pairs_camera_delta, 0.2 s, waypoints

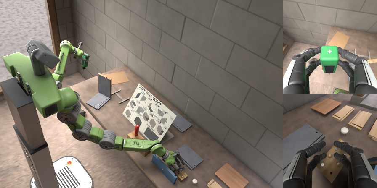R 266 491 1695, 70 61 38, -17 66 -73, 20, tips 19 -18 147, 18 18 147, -18 18 146, -18 -18 147. L -464 -306 2091, 39 17 91, 78 47 -42, 35, tips 19 24 146, 18 -27 145, -18 -26 145, -18 25 146. Base. Camera 2340, 8 -73 -67

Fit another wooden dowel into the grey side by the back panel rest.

R: position x=+0 y=+0 z=+0 grip=-10 thumb thumb_x=+0 thumb_y=+6 thumb_z=+0 index index_x=+0 index_y=-5 index_z=+0 middle middle_x=+0 middle_y=-5 middle_z=+0 ring ring_x=+0 ring_y=+5 ring_z=+0 | L: position x=+0 y=+0 z=-1 grip=-15 thumb thumb_x=+0 thumb_y=-37 thumb_z=-20 index index_x=-2 index_y=+50 index_z=-29 middle middle_x=-2 middle_y=+51 middle_z=-33 ring ring_x=-3 ring_y=-49 ring_z=-29 | base forward=+0 left=+0 turn_left=+0.0
